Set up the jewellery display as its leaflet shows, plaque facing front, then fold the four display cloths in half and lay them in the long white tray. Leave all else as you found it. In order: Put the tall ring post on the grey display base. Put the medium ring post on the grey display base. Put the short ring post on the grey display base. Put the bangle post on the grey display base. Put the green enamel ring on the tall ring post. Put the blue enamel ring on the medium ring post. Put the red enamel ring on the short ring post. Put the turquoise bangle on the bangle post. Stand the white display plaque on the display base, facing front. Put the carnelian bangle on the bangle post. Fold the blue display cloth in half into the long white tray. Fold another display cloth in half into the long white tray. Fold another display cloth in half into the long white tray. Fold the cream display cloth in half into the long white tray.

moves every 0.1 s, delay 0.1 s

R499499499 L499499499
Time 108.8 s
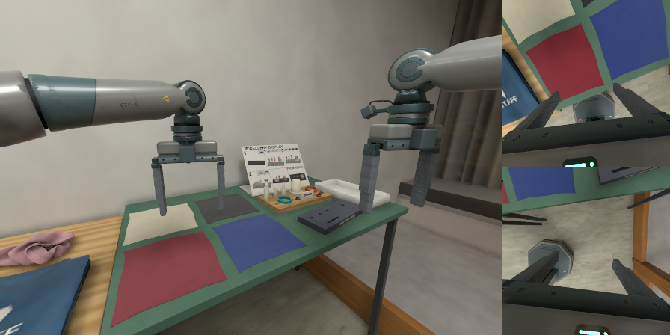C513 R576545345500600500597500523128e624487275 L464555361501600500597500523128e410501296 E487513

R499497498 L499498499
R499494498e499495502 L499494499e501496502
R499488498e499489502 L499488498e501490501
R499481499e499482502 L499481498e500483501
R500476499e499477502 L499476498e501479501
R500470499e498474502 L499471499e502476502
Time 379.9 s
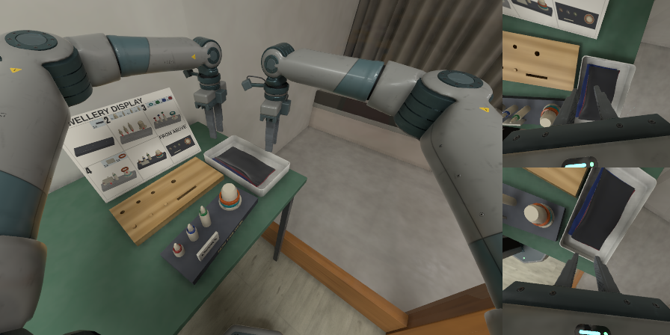C543 R517601383500600500536500593038e584538329 L468600402500600500536500593039e411526338 E507543

hold
B500501504
B499502511
B499503521
B498504530
B498505538
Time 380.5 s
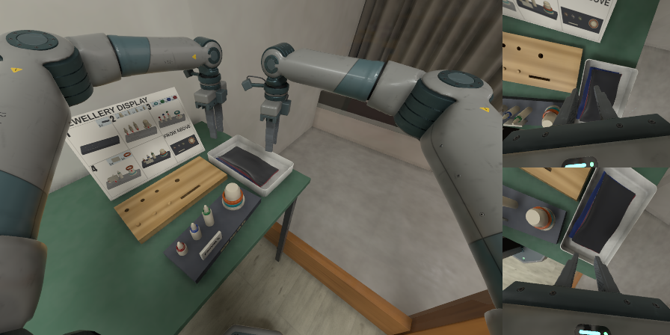C543 R517601383500600500536500593038e583538329 L468601402499600500536500593039e411526338 E507543

B498507545
B498508553
B497509560
B496509566
B496510572
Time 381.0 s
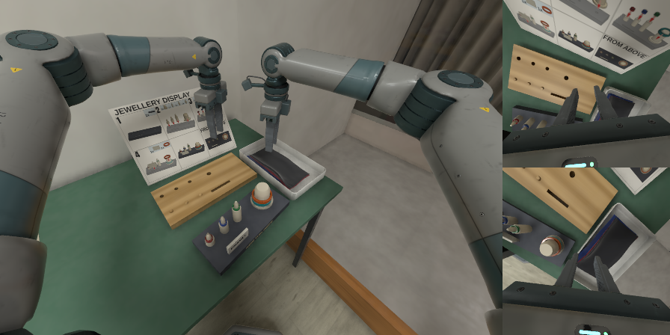C543 R517601383500600500536500593038e583538329 L468601402499600500536500593039e411526338 E507543

B495511577
B495512581
B495512583
B495512586
B495513587
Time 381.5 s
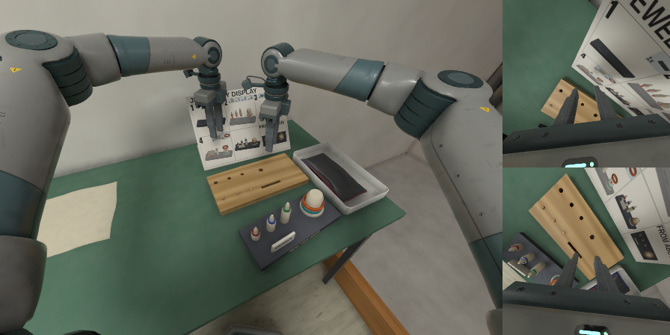C543 R517601383500600500536500593038e584538329 L468601402500600500536500593039e411526338 E507543

B495513588
B495513587
B495512586
B495512584
B495511581
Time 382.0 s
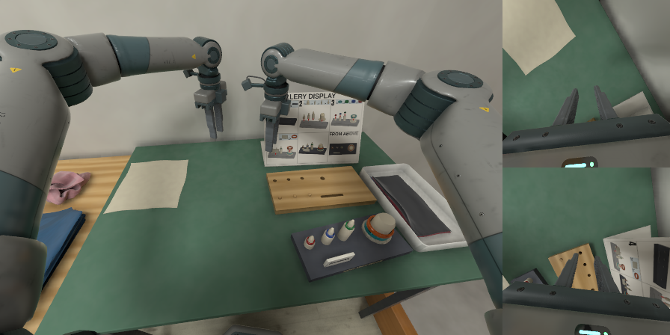C543 R517601383500600500536500593038e584538329 L468601402500600500536500593039e411526338 E507543

B495511577
B496510571
B497510566
B497509560
B497508553
